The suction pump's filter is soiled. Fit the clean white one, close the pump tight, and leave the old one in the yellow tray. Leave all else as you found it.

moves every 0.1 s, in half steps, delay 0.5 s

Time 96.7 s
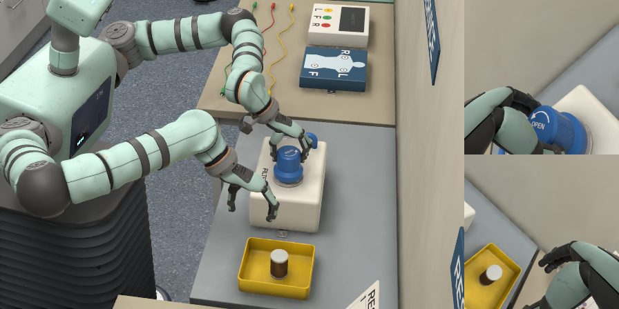C537 R502719502500600500596500473064t512501605i518578606m503578605e416675468 L524731560500600500401500512046t514490605i518430605m503432605e496686636

L498496501499606503500t499488498i500512499m501506499
L498494501499608503500t500481497i499516498m501508499
L496494502498606501500t500473494i499521496m501511498
L496494502500606500500t501472494i499522496
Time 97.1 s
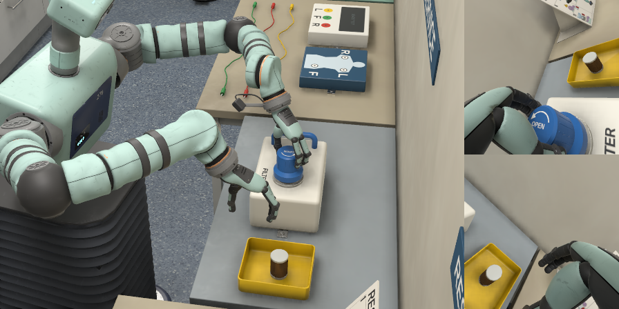C537 R502719502500600500596500473064t512501605i518578606m503578605e415675468 L524731561500600501442500581048t514490605i518429605m503431605e497698651

L497494503500604500500t501479496i499516498m501508499
L497494503500586500500t501493500i500505500m500503500
L495494504499564498500t501501500i500499500m500499500
L495494504501536497500t500501500i500498500m500498500
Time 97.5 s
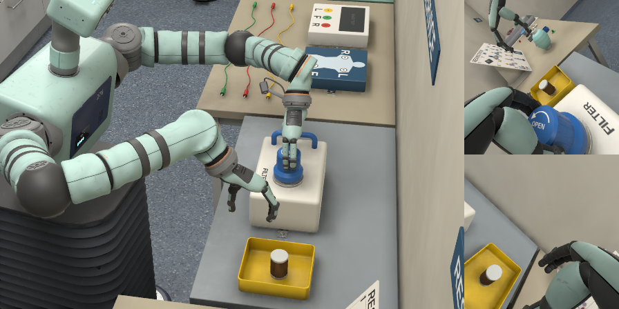C537 R502719502500600500596500473064t512501605i518578606m503578605e415675468 L524731560500600501519499598047t513490604i518430605m503431605e497706646

Lt500501500i500498500m500498500
Lt500502500i500497500m500497500
Lt500506500i500495500m500495500
Lt500506500m500495500
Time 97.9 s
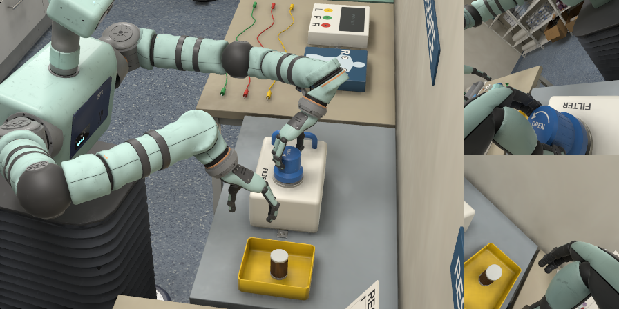C537 R502719501500600500596500473064t512501605i518578606m503578605e415674468 L524731560500600499582501558049t513491605i518429605m503430606e495701622

Li500498500
L496498502500492500500t499502500
L497496503500470500500
L498496505500444500500
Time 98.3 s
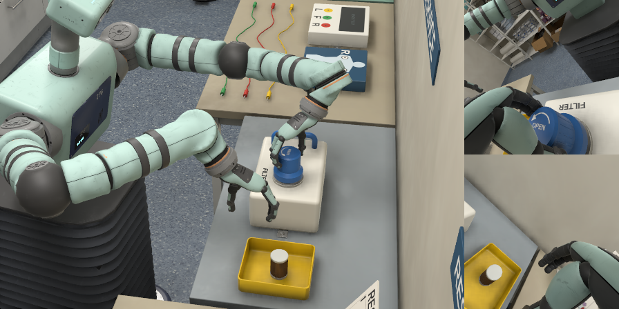C537 R502718502500600500596500473064t512501605i518578606m503578605e416674468 L524730560500600500584500554054t513493605i518426605m503427606e494700620

L498498505500418500500
L498498505498400501500
L497496503497392499500
L496496502497392499500
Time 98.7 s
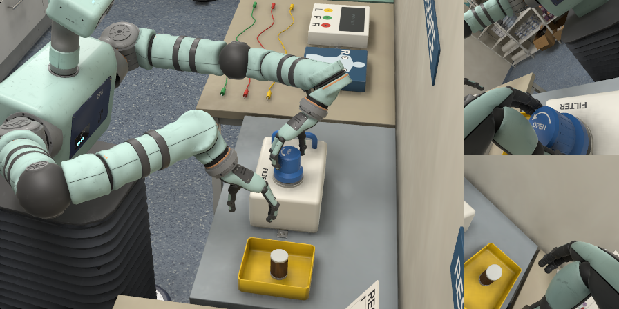C537 R502719501500600500596500473064t512501605i518578606m503578605e416675468 L524731560500600501578499562063t513498605i518423605m503423606e495701624

L496498502498394501500
L498498501498394501500
L497496499500394500500
L497496499500394500500
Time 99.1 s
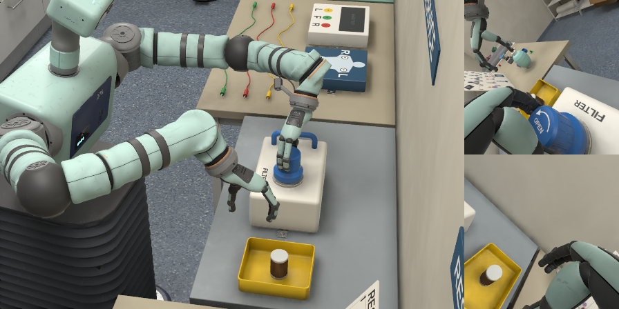C537 R502719502500600500596500473064t512501605i518578606m503578605e416675468 L525731561500600501529499596063t513498605i518423605m503423606e497706639

L498496501497394499500
L498496501499394498500
L498496501500392500500
L498496501500392500500
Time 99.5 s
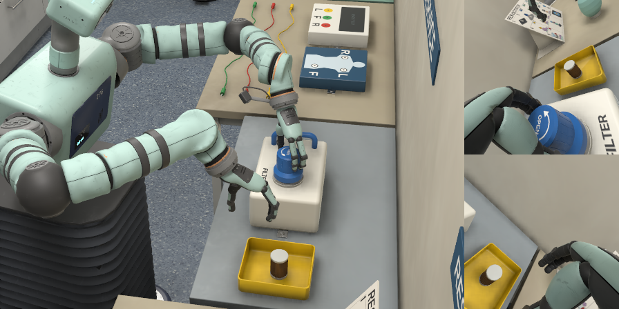C537 R502718502500600500596500473064t512501605i518578606m503578605e416675468 L524731561500600501449499586063t513498605i518423605m503423606e497700652

L496496502502394499500
L496494502502400499500t500497500i499504500m500504500
L498494501502416499500t500491500i499509500m500509500
L496496502500440500500t500498500i500501500m500501500
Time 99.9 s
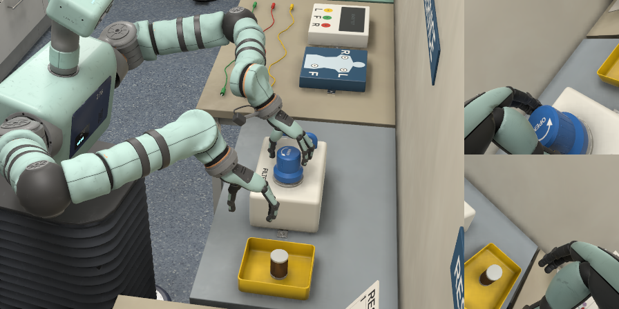C537 R502719502500600500596500473064t512501605i518578606m503578605e416675468 L524731561499600500401499512063t513498605i518423605m503423606e496685639

L496498502500470500500t501488500i500507500m500504500e482488464
Lt502476496i500514498m500507498
L497498503t503464491i499524496m501513497
L500500504500508500500
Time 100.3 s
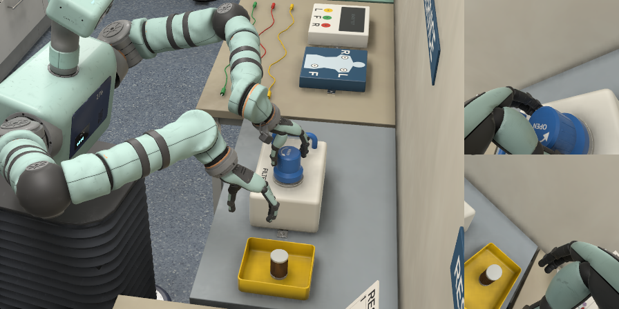C537 R502719502500600500596500473064t512501605i518578606m503578605e416675468 L524731561500600500415500447060t513497605i518425605m503425606e492676624

L500498504500532500500t502465490i499525495m500512498
L500498504500558500500t502468491i500524495m500511498
L500500504500582500500t502471493i500520497m500510499
L499500503501600502500t501477495i499517497m501507499
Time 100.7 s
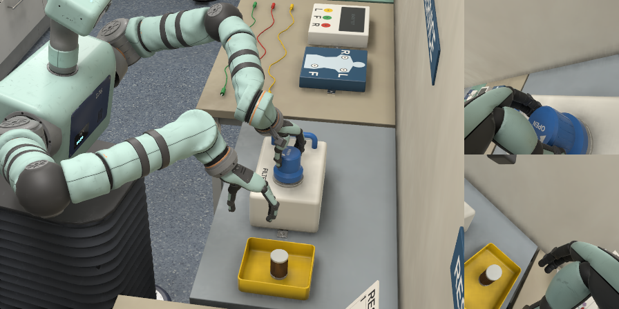C537 R502719502500600500596500473064t512501605i518578606m503578605e416674468 L524731560500600500427500431047t513490605i518430605m503431605e487673615

L499498503499606503500t501482497i499513498m501505499e532572595
L499498503498608501500t500486498i499511499m501504499
L497498503498608501500t500488499i500509500
L497498503498608501500m500504500
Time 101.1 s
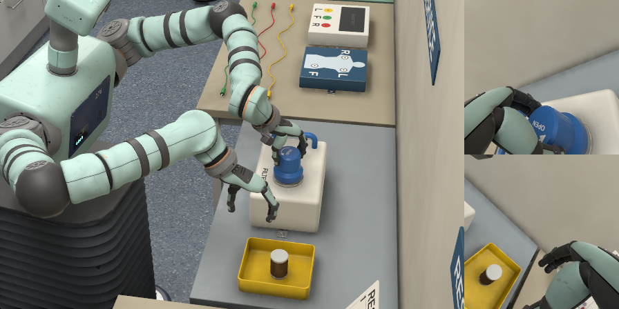C537 R502719501500600500596500473064t512501605i518578606m503578605e416674468 L524731560500600500409500458046t513490605i518431605m503432605e490674622

L497498503498608501500t500485498i500512499m500505500
L496498502498608501500t501478496i499518497m500508499
L498498501500608500500t501474494i499521496m501510498
L499496503498608501500
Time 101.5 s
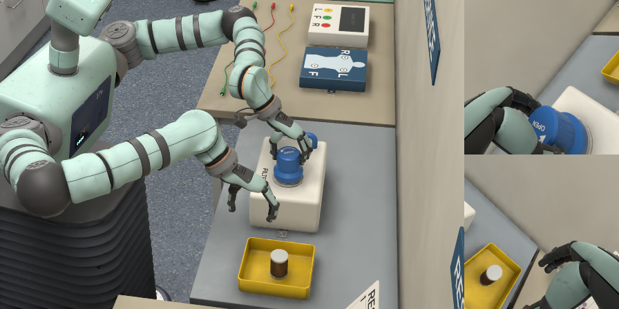C537 R502719502500600500596500473064t512501605i518578606m503578605e416674468 L524731560499600501407499536047t513490604i518430605m503431605e496687642

L497496503498606501500i500520497
L496496502500606500500t501476495i500519497
L496496502500608500500t501478496i500517498m501508499
L496496502500602500500t501485498i499511499m500505499
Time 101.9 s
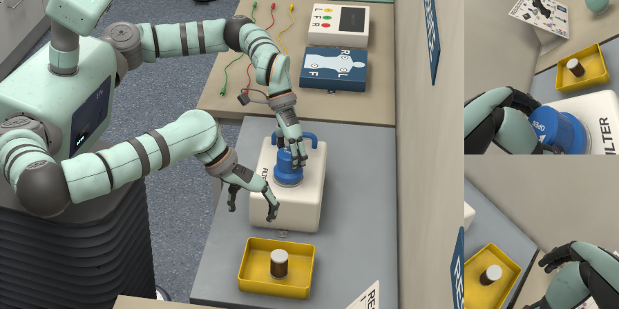C537 R502719502500600500596500473064t512501605i518578606m503578605e415674468 L524731560500600501472499596047t513490605i517430605m503431605e497700651

L497494503499582498500t501496500i500502500m500501500
L495494504499558498500t501500500i500499500m500499500e481484414
L495496504502530499500t500501500i500499500m500499500
L495496504502508499500t500501500i500498500m500498500
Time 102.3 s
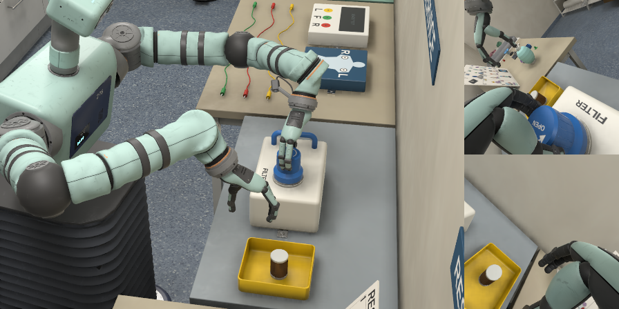C537 R502719502500600500596500473064t512501605i518578606m503578605e415674468 L524731560500600500552500586047t512489605i518430605m503431605e497704636

Lt499502500i500497500m500497500
Lt500507500i500494500m500493500
Lt500507500m500495500
Lt500505500i500498500
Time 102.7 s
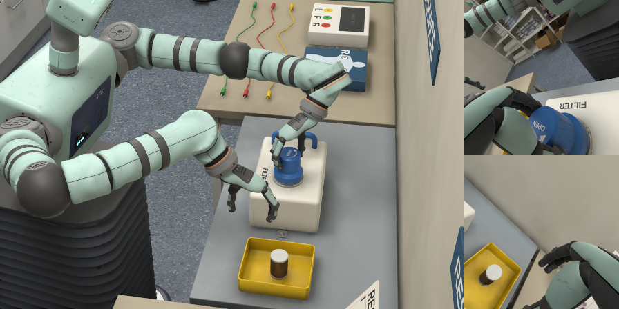C537 R502719501500600500596500473064t512501605i518578606m503578605e415674468 L524731560499600499584501555050t513492605i518429605m503430605e495701622

L497498503500498500500t500501500
L497498503500480500500
L497498503500454500500
L497496503500426500500
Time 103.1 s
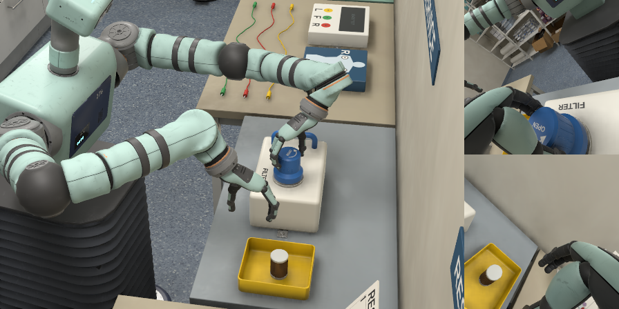C537 R502718502500600500596500473064t512501605i518578606m503578605e416674468 L524731560500600500584500554059t512496605i518424606m503425605e494700620

L497496503499406498500
L498496505499396498500
L497496503498392501500
L498496501497394499500
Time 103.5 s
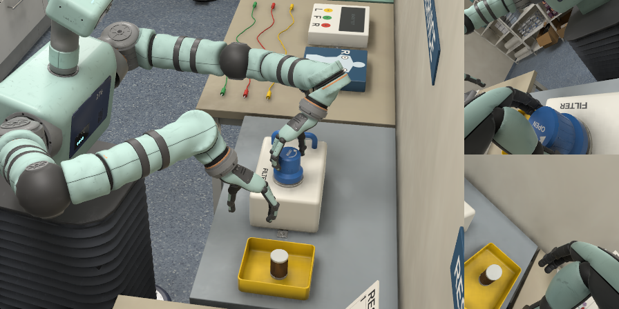C537 R502719501500600500596500473064t512501605i518578606m503578605e416674468 L524731560500600501578500563063t512498605i518423605m503423605e495701622

L498498501497396499500
L496496500498394501500
L496496502498394501500
L498496501497394499500
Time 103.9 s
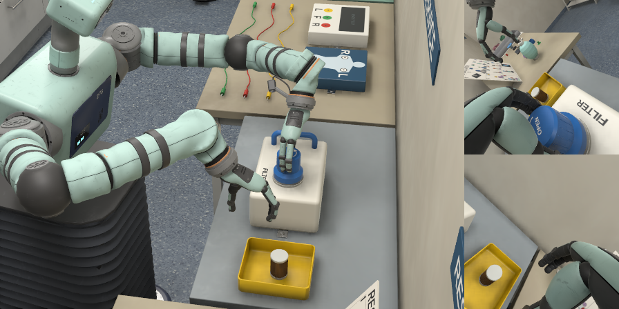C537 R502718502500600500596500473064t512501605i518578606m503578605e415674468 L524731561500600502516498599063t512498605i518423605m503423605e497706642

L500496500499394498500
L497496499500392500500
L497496499500392500500
L498496501500394500500
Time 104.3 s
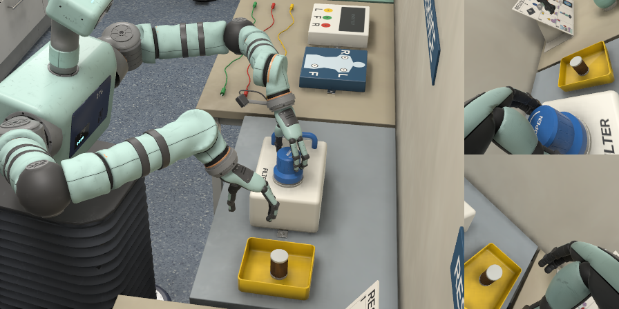C537 R502718502500600500596500473064t512501605i518578606m503578605e416674468 L524731561500600501440499580063t512498605i518423605m503423605e497700652

L498496501502394499500i500501500m501502500
L496494502502408499500t500494500i500507500m501507500
L496494502500430500500t500489500i500511500m500510500
L496496502500460500500t500493500i500504500m500502500e480486456
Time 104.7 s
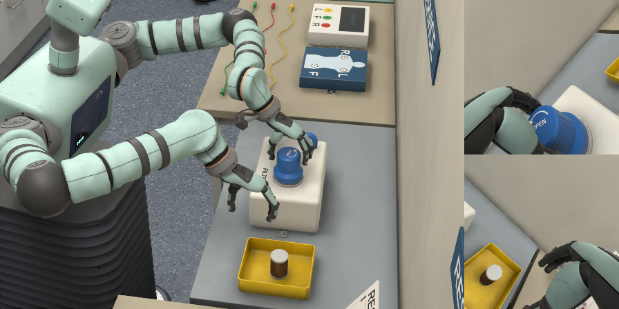C537 R502719502500600500596500473064t512501605i518578606m503578605e416674468 L524731561500600500400500500063t512498605i518423605m503423605e496685636

L497498503500486500500t501482498i499510499m500505499
Lt503470494i499518497m500508498e495496489
L499498503t504466492i499522496m500511498
L499498503500520500500t504464490i499524495m500512498
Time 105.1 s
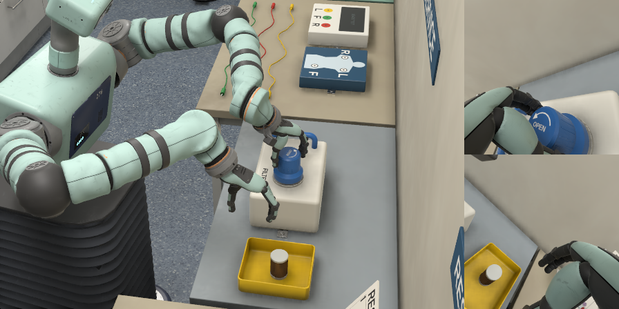C537 R502719501500600500596500473064t512501605i518578606m503578605e416674468 L524731560500600500419500442056t512496605i518427606m504427605e491677621

L500500504500546500500t505466490m500513497
L500500504500574500500t503469492i499521496m501512498
L499500503501596502500t502473494i500518497m501509498e538556588
L499500503499604503500t501478496i500515498m501508499
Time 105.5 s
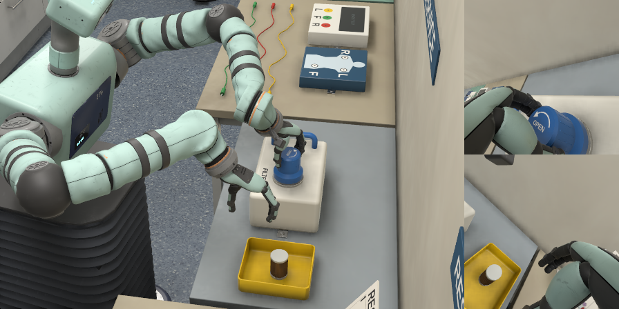C537 R502718502500600500596500473064t512501605i518578606m503578605e415674468 L524731560500600500426500432047t511490605i518431605m503431605e488673616

L499498503498606501500t500483498i500512499m501506499
L498498501500606500500t500487498i500510499m501505499
L496498502500606500500t500489499i500508500m501504500
L496498502498608501500t500488498i500509499
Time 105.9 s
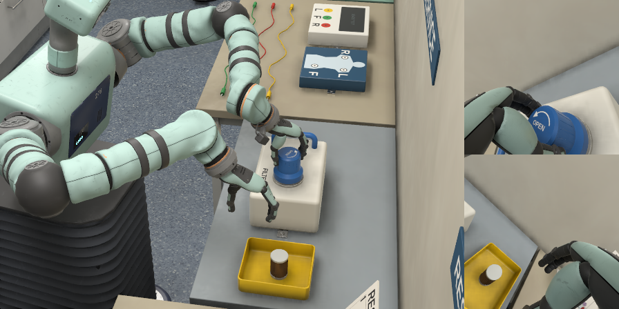C537 R502719502500600500596500473064t512501605i518578606m503578605e416674468 L524732560500600501402500479046t513490605i517431605m503432605e494679630

L496498502498608501500t500483498i500513499m500507499
L496498502498606501500t501476496i499518497m500510498
L496498502499606503500t501475495i499519497
L496496502501608502500
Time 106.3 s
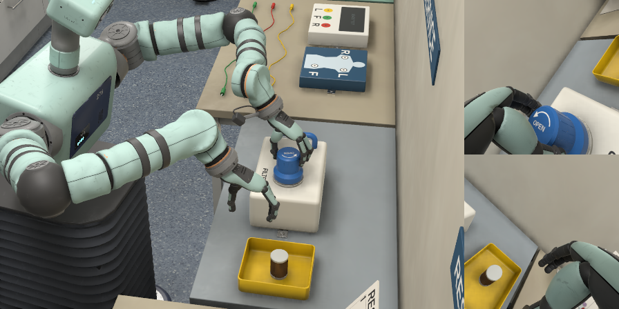C537 R502719502500600500596500473064t512501605i518578606m503578605e416675468 L524732560500600501417499556048t513491604i518430605m503431605e497692648

L496496502500608500500t501477496
L497496503498606501500i500518497
L497496503500604500500t501481497i500515498m501508498
L496496502500590500500t501492500i500506500m500503500
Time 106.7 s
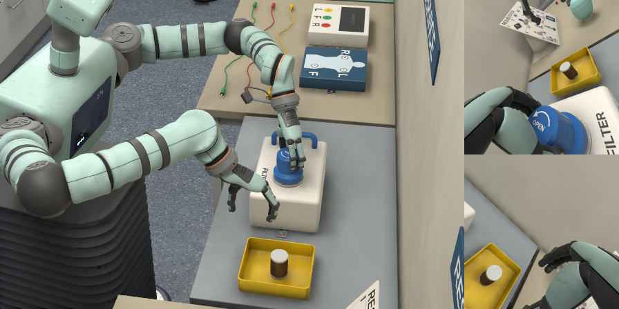C537 R502719502500600500596500473064t512501605i518578606m503578605e416675468 L524732560500600501474499597047t512490604i518430605m503431605e497700652

L495496504500570500500t501500500i500499500m500499500
L495496504501540497500t500501500
L497496503501514497500t500501500i500498500m500498500
Lt500501500i500498500m500498500
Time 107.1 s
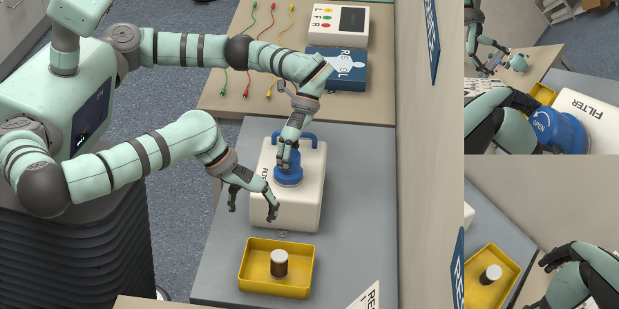C537 R502719501500600500596500473064t512501605i518578606m503578605e415674468 L525732560500600500553500585047t512490604i518430605m503431605e497705639

Lt500504500i500495500m500495500
Lt500506500i500494500m500494500
Li500496500m501496500
Li500499500
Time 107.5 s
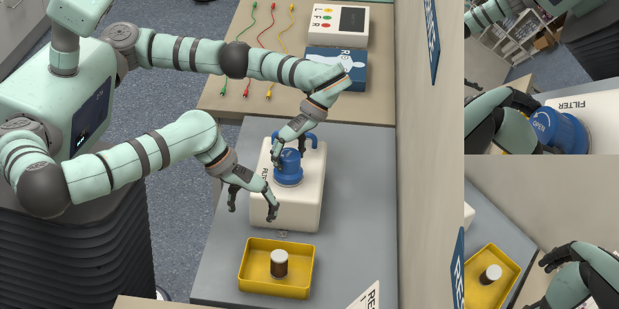C537 R502719502500600500596500473064t512501605i518578606m503578605e416674468 L524732560500600500584500554051t512492605i518428605m503430605e494700620

L495498504500486500500
L495498504500462500500t501500500e509530540
L498496505500436500500
L498496505500412500500
